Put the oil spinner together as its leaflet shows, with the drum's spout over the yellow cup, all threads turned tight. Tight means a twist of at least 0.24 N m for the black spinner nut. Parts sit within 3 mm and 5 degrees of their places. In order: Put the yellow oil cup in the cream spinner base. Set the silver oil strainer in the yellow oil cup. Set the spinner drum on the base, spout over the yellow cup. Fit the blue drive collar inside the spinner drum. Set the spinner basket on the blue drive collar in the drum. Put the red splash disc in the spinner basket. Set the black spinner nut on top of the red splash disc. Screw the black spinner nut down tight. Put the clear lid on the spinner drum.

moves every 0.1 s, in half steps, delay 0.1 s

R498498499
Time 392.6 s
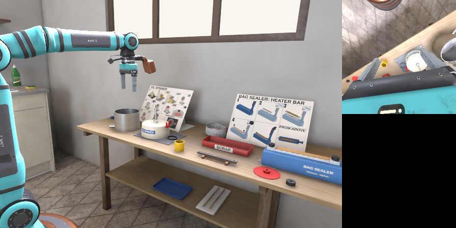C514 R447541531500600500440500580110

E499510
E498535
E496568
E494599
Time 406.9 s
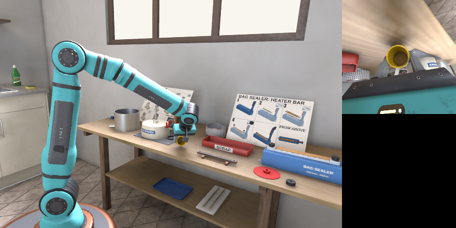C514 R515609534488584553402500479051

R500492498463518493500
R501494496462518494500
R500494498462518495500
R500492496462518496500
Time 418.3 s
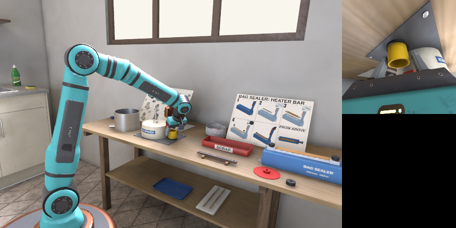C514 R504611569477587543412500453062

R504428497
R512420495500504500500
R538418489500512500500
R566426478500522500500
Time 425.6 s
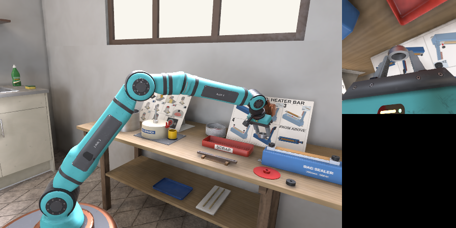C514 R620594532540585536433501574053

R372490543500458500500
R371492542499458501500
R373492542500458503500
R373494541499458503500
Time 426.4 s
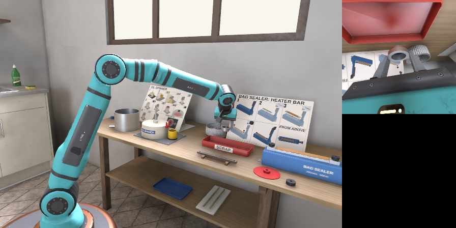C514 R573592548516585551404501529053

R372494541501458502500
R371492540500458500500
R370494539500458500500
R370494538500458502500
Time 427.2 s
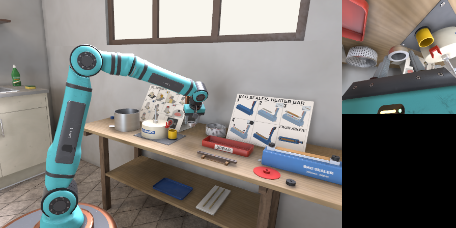C514 R525591563488585552403501476053

R384526534499462502500
R412536526499470502500
R444542515499482502500
R472532507
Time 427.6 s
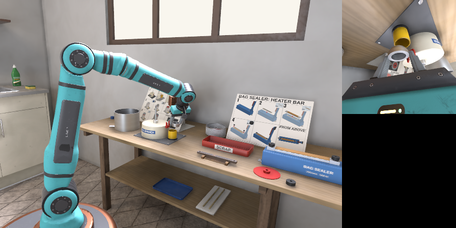C514 R506596569477585547411500455053

R490514502500496500500
hold
R498498499
hold
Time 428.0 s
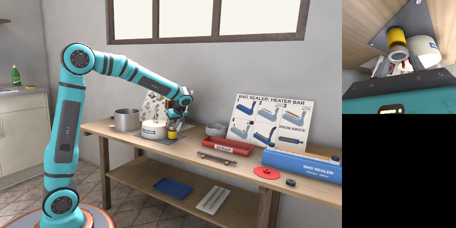C514 R504599569475585547412500453053

hold
hold
R499498497
R499500497
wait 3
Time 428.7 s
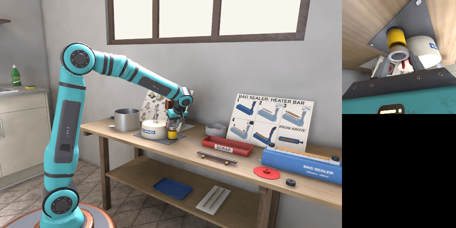C514 R504600569475585547412500453053

hold
R498502499
R498506499
R498510499
R498510499
R498512499
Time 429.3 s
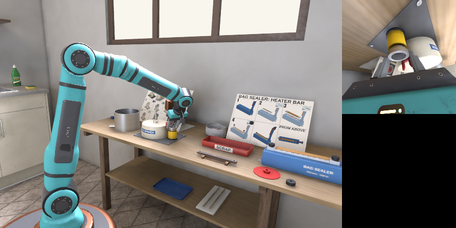C514 R504601569475585547412500452053

R500510500
R500510500
R498508499
R498504499
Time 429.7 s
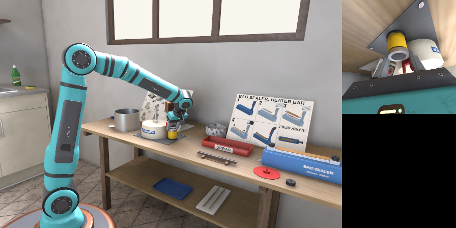C514 R504604569475585547412500452053

hold
R498500499
hold
hold
R498498499
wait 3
R498498499500500500511
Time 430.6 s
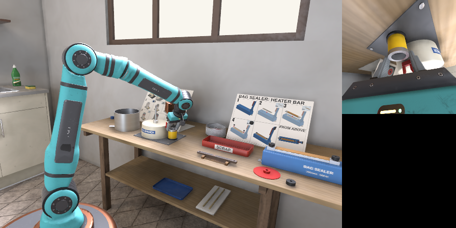C514 R504604569475585547412500453053

hold
hold
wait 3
R498474499
R498448499
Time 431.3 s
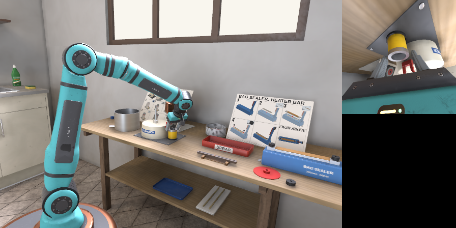C514 R504604569475585547412500453064

R497416501500502500500
R494400503500504500500
R488386510500506500500
R481382515501510498500
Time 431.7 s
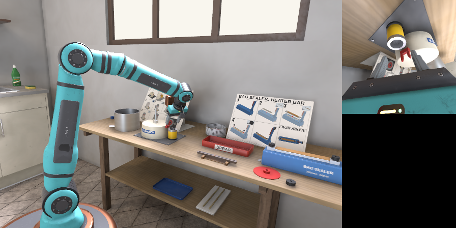C514 R503589569476585547411500454064

R474384525501516498500
R466390533503524499500
R454406543503532499500
R445426551503536497500
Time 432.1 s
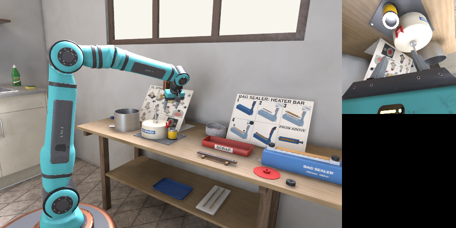C514 R498567574482585550406501465064

R438450557504540495500
R439472558504542495500
R439490557503542496500
R440502557501542496500
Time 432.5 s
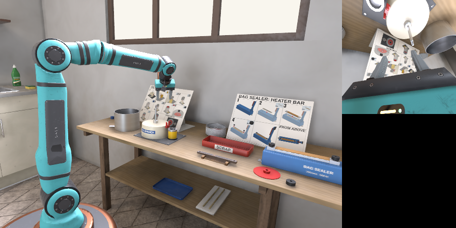C514 R487559585498584554400504491064

R439506554500542496500
R437508553498540496500
R438508553496540498500
R439510553494540499470
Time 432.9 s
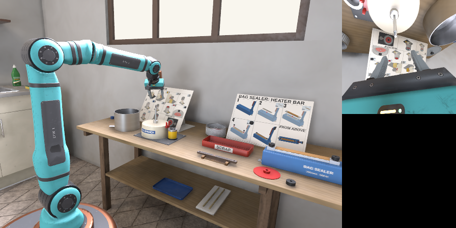C514 R476561596514585551402506518064

R438510552492540502500
R437508549490540503500
R436508548489540506500
R438510548488540507500
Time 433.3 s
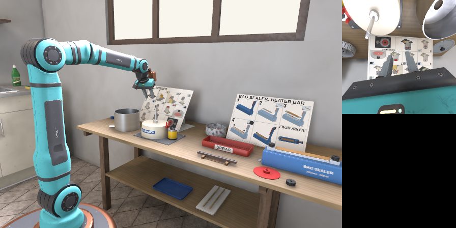C514 R465563606526588540410507542034

R437510548488540508500
R437510547487538510500
R438508545487536513500
R439508542487536515500
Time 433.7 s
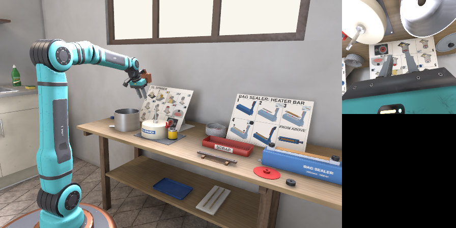C514 R453565615529592526423506564034

R439508543487536519500
R437510542489536520500
R438510541490534520500
R439512541491534521500
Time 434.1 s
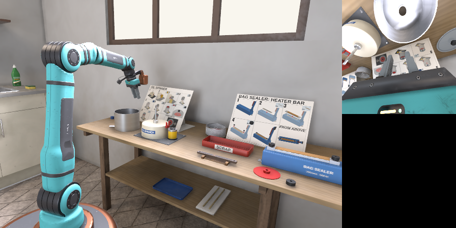C514 R440568625521597511442504581034

R440516543491534523500
R439520544492534523500
R439526544495534522500
R442534541497534521500
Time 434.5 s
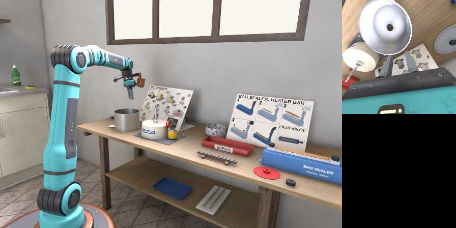C514 R430571632510599503459502591034

R452544532498526516500
R469546521498518512500
R484530510
R496512501
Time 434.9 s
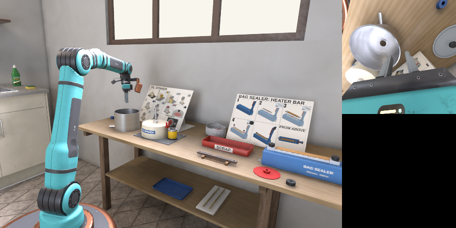C514 R422579638501600500474500596034

hold
hold
hold
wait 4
R501496496
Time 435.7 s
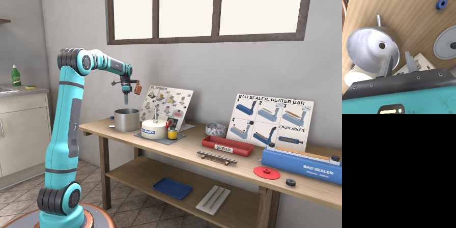C514 R422580638500600500474500597034

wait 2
R499496498
hold
R499506498
R499526496
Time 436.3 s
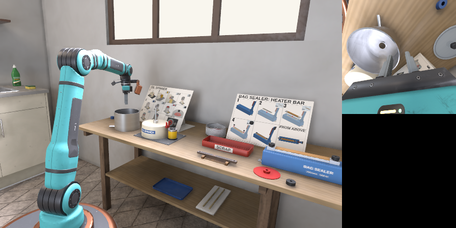C514 R422580638500600500474500597034

R499540496
R499542498
R499538498
R499538498
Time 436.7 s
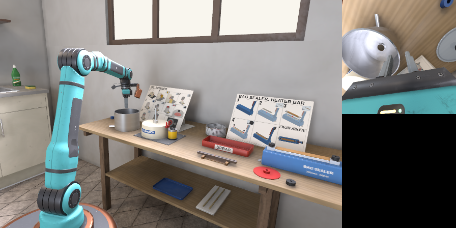C514 R421589638500600500474500597034

R501536498
R501536498
R501528498
hold
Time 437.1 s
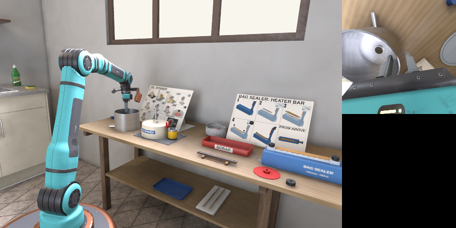C514 R421596638500600500474500597034

hold
hold
R499498498502500501466
hold
hold
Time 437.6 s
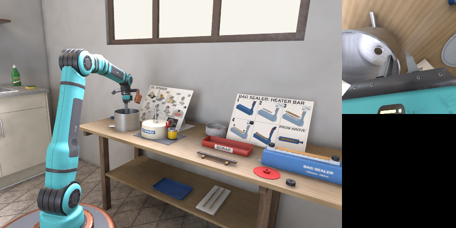C514 R421596638500600500474500597022

hold
hold
R501496498500500500500
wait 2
R501468496
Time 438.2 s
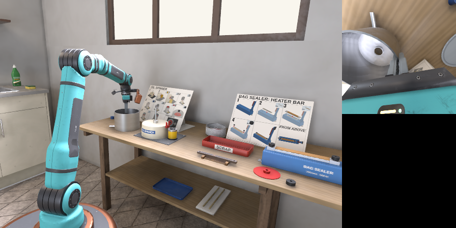C514 R421596638500600500474500597004

R501436496
R502398492500498500500
R503378490498494499500
R508370486498488499500
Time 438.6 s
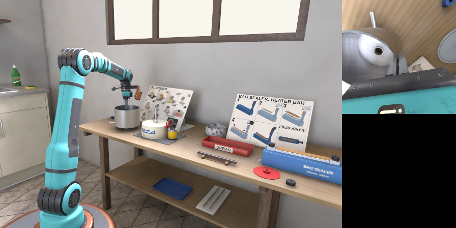C514 R422585638500600501474499596004

R512370479498482499500
R520376470498474499500
R523382463498466499500
R525400458498460499500
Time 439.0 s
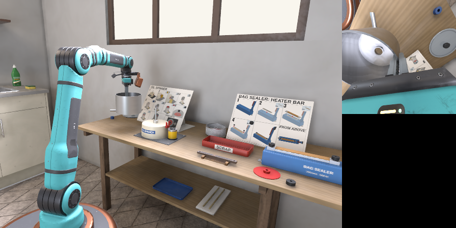C514 R424561634500600501461499592004

R527418455498458499500
R528440454498458499500
R529450452498458499500
R528462453498458499500
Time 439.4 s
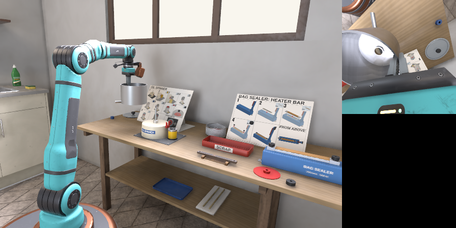C514 R430548626499600501437499577004

R531472453499458499500
R530478454499458499500
R529480454499458498500
R530480453498458497500
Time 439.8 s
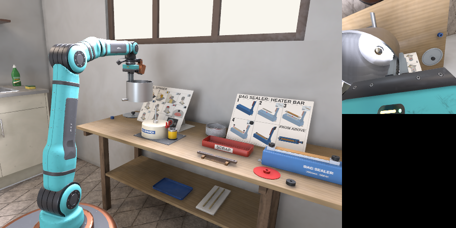C514 R435543618499600501417498556004

R530482453498458497500
R529480453499458498500
R529480452499458498500
R530480453499460496500
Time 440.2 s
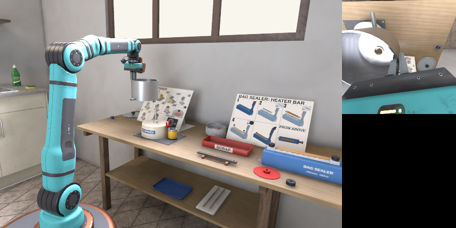C514 R441541610499600501405498530004

R528480453497460497500
R529480453497458496500
R530482453499458496500
R531482454500458496500
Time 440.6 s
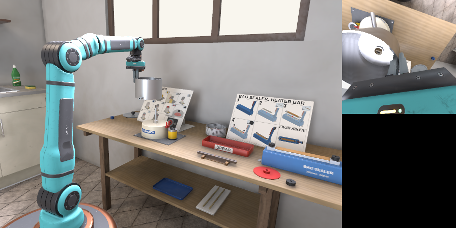C514 R446538601499600500400499503004

R528480452500458498500
R530480454500458498500
R529480454500458498500
R531480454499460496500
